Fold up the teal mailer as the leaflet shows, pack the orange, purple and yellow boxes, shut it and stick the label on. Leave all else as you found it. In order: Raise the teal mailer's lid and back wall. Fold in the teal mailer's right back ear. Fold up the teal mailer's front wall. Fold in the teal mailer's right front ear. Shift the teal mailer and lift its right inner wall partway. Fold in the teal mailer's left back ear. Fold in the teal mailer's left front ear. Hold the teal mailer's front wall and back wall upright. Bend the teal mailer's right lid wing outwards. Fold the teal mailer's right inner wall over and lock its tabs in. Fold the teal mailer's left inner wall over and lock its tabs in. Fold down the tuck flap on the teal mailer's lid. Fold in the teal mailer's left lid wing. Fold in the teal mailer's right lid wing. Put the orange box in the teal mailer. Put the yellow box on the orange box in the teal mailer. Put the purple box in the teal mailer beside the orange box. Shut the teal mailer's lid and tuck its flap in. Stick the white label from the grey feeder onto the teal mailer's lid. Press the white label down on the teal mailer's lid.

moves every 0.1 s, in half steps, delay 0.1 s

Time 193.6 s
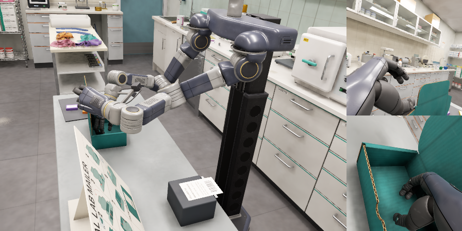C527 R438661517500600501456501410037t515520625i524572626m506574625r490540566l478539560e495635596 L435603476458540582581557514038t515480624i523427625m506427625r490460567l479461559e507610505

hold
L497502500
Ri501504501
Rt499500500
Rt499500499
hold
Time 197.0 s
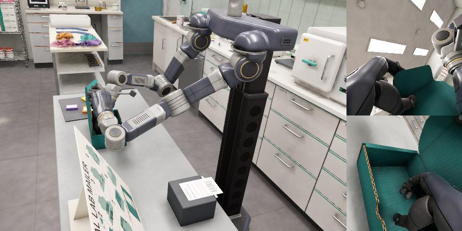C527 R438661517500600500457500410040t515520625i524577625m507573625r490540566l478539560e495635596 L433614497429522567486588456034t518476624i523427625m506427625r490460567l479461559e512617504

Rt497503499i499494500 L510528499490492506500t487508500
L507534499493492501500t490510500
Rt497503499i499493500m499501501 L503536500494494500500t493511501
Rm499501500 L499536498496494498500t495512501i501505500
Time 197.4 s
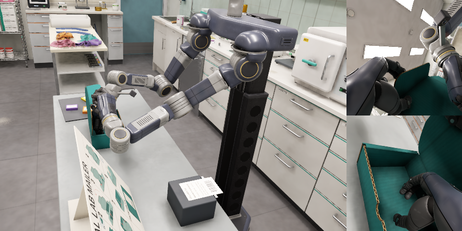C527 R438661516500600500457500410040t514520624i524576626m507573625r490540566l478539560e495635596 L435619497424523561482583447033t510474623i524425626m506427625r490460567l479461559e515620506

Ri500493499 L497534500496494498500t498512501
Ri500493499 L497522500t500511500
Rt500503500i500493499 Lt501509500i500507499
Ri499493499 Lt502506500
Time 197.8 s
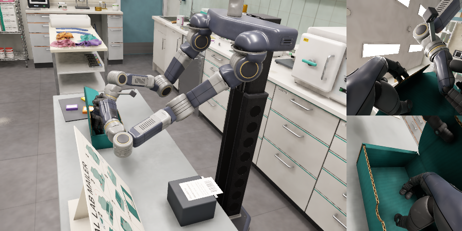C527 R438661516500600499457499410039t513520624i524574626m506574625r490540566l478539560e495635596 L435624497422524558484582445042t509482624i525425626m506427625r490460567l479461559e517622506

Lt503505500i499508498
Rt500503500i499493499m500499500 Lt504493500i499507499m500503500r500500499
L500498500500502497500t504489499m500503499r500500497l500500499
Rt501502500i500502500 L500476497502506496500l500500498
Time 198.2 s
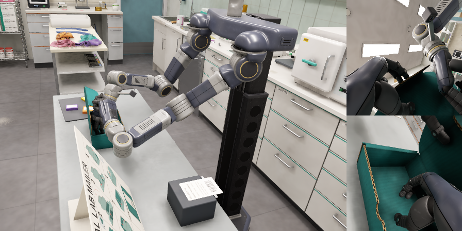C527 R438661517500600500457500410035t514521624i523568625m506575625r490540566l478539560e495635596 L435624497422524558484582445044t512486624i524426626m506427625r490460566l479461559e517622506

Ri501505500 L504462489503508495500t501499500i499500499m500499500r500501500l500500501
Rt501501501i501505501m500498501 L513472473i499499500r500500502
L521488457502502499500t500503501m500498501
Ri500503501m500497501 L525496449e507508459
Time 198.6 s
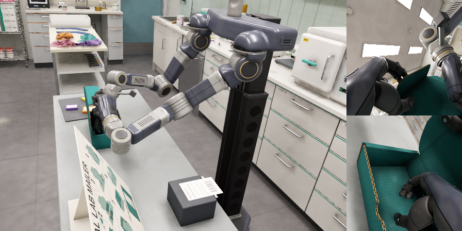C527 R438661517500600500457500410036t514521624i524571625m506574625r490540566l478539560e495635596 L436619495425525561484583447036t515478624i523426625m506428625r490460565l479461559e515620504

Rt501501500 L526496445e516516454
L535496443e520518453
Rt501501500 L535494448i500502499e520516459
Rt502501500i500503500m500498500 L520496472
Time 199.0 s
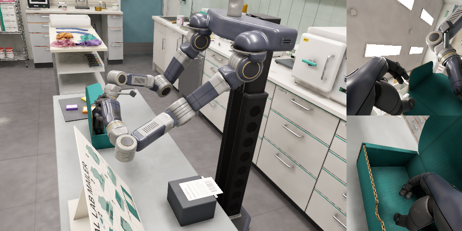C527 R438661516500600500457500410037t514521625i524572625m506574626r490540566l478539560e495635596 L443617482425525561484583447038t515479624i523426626m506427625r490460566l479461560e518623495

Li501500500
L500500503
hold
hold
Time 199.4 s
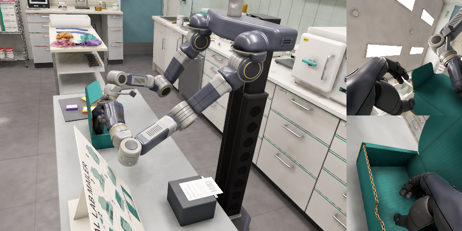C527 R438661516500600500457500410038t515521624i524574625m507573625r490540566l478539560e495635596 L445617479425524561484583447038t515480624i524427625m506427625r490460566l479461560e519624492

Rt502500500 L505500496504494486500t500502500i500499500m500498500e511512504
L508498491508490472500t500509500i500491500m500491500e522522510
L508498491509488468500e520522514
L508498491509486468500
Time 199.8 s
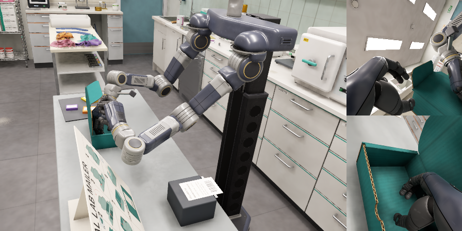C527 R438661516500600500457500410038t515521624i524574625m507573625r490540566l478539560e495635596 L446617477426531559495586449043t515482624i524424625m506424625r490460566l479461560e521627494

Rm499498500 L509498489509486468500
Ri500501501 L509498489509488468500
L506498489511488470500
Rm500499500 L508500491509486471500
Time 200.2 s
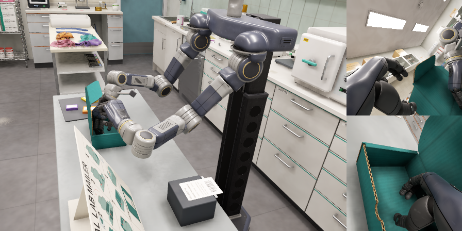C527 R438661517500600500457500410037t515521624i524574625m506572625r490540566l478539560e495635596 L448617475429545555521587456056t515488624i524418625m506418625r490460566l479461560e524630497

Rm500501500 L506500489508486469500
L505500490509488468500
Rm500502500 L502500490509488468500
L501500492509488468500
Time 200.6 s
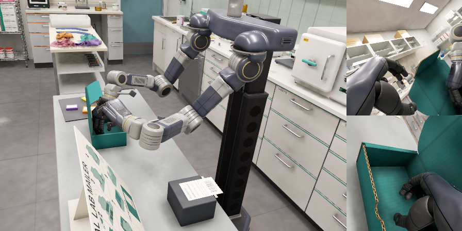C527 R438661517500600500457499410037t515521624i524574626m506572625r490540566l478539560e495635596 L450618472436557552545582466056t515488624i524418625m506418625r490460566l479461560e526631498

Rt503499501 L498500491508488469500
L496502493508488469500
L493504492509486468500
Ri499500500 L491504492509486468500
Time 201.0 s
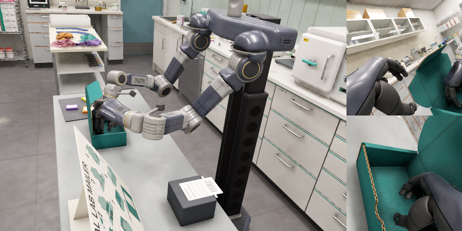C527 R438661517500600500457500410037t515521624i524574626m506574625r490540566l478539560e495635596 L450618471447568551567571476056t515488624i524418625m506418625r490460566l479461560e525631498

L485504495508488469500
L482508495506488468500e480482499
L479508497508488467500
L476508500509486468500
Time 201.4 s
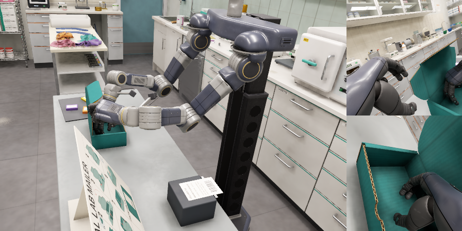C527 R438661517500600500457500410038t515521624i524574626m506574625r490540566l478539560e495635596 L447620469459576551584553488056t515488624i524418625m506418625r490460566l479461560e522628497

L472510498508486469500
Rt503498500 L470510499508488469500
L470510499508488469500
L470512499508486469500
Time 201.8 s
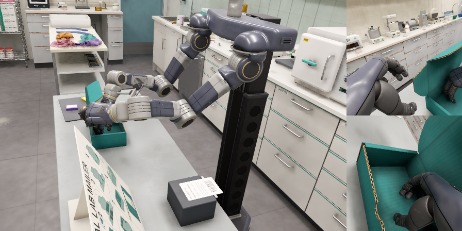C527 R438661516500600500457500410038t515521624i524574625m506574625r490540566l478539560e495635596 L442622469474580553595531500056t515488624i524418625m506418625r490460566l479461560e518624496

L467512499509486468500
Rm501500500 L460510500508488469500
L443508502504492478500
L434506507502494487500
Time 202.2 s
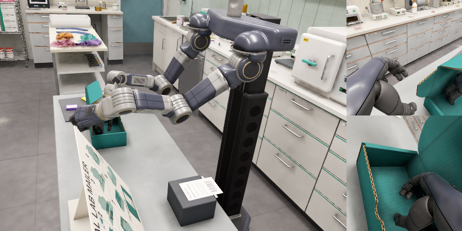C527 R438661516500600500457500410038t515520624i524573625m506573625r490540566l478539560e495635596 L435625469488581557599507510056t515488624i524418625m506418625r490460566l479461560e513617493

Rt504499501 L456508525500500497500
Ri500499500 L486512542498504504500
L516510542498510510500
L536504535499516511500
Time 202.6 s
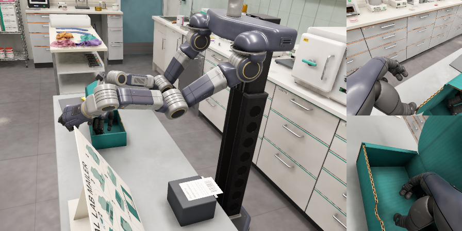C527 R438661516500600500457500410038t515520624i524573625m507573625r490540566l478539560e495635596 L426627473492581558599502511056t514488624i524418625m506418625r490460566l479461560e510613493

Ri500499500 L536502535502522506500t501501500
Rt503498501i499499500 L526504539507526499500
L516504542510528494500t503503500
L504502544513528491500t504504501
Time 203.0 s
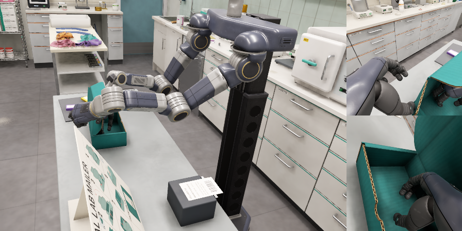C527 R438661517500600500457500410038t515521624i524574625m507573625r490540566l478539560e495635596 L433628481497580560600507495054t512486624i524418625m506418625r490460566l479461560e512617496

Rl501501500 L494500542516520491500
L486498539521508490500t505503501
L481500533521496490500t506501500
L478500527518488493500
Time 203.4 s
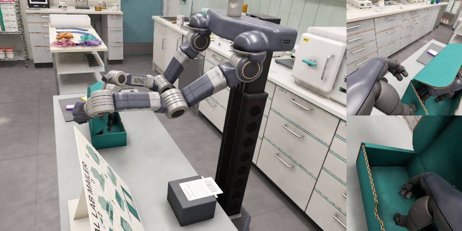C527 R438661516500600501457501410038t515520625i524573625m507573625r490540566l479539560e494635596 L432628490512572569598502481058t512491625i524418625m506418625r490460566l479461560e509612494

L483500517510490496500t506498500
L494500508503494500500t505496500
hold
L498500501500498500500t503495500
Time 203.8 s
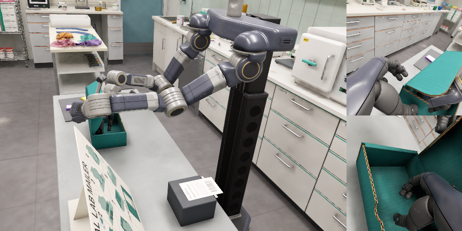C527 R438661516500600501457501410037t515521625i524573625m507573625r490540566l479540560e494635596 L429628494511565575599500486059t516492624i524418625m506418625r490460566l479461560e509612495

hold
Rt504497500 Lt502495500
Ri500499500 Lt501496500
Lt501496500
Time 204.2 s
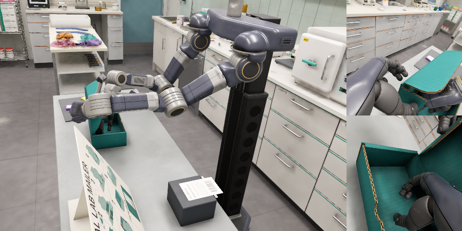C527 R438661516500600501457501410038t515521625i524573625m507573625r490540566l479540560e494635596 L429628494510565575599500487057t517490624i524418625m506418625r490460566l479461560e509612495

Rm499500500
L500500503500496500500t499498500i500505500m500505500
L503502503500486500500t499500500e507514523
L505504503501476502500t499500500i500505500m500505500
